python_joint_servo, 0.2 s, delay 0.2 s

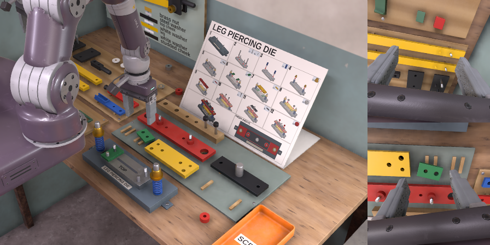R joints -23 27 54 78 -1 22 11, 398 -47 100, -1 -1 -100, -22 98 -1, 67. L joints 43 47 13 83 0 36 -43, 398 504 162, 0 0 -100, 0 100 0, 94. Torso joints 815. Base. Camera -303 -929 934, 56 56 -61, 71 -71 0
right.servo_j([-0.398, 0.470, 0.937, 1.358, -0.009, 0.383, 0.188])
right.gripper.move(0.067)
left.servo_j([0.750, 0.828, 0.229, 1.452, 0.000, 0.632, -0.750])
left.gripper.move(0.094)
torso.move(0.815)
base.move(0.000, 0.000, 0.000)

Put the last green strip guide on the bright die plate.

right.servo_j([-0.384, 0.618, 0.917, 1.245, 0.012, 0.361, 0.461])
